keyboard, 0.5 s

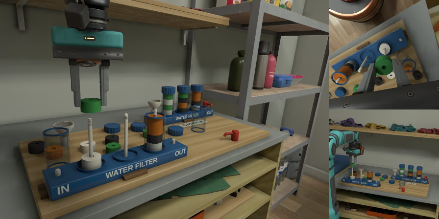R -132 88 392, 0 100 0, -92 0 -39, 35. Camera 267, 1 25 97, 100 -5 0

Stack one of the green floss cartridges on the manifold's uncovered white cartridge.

> a1 f9 s1 x6
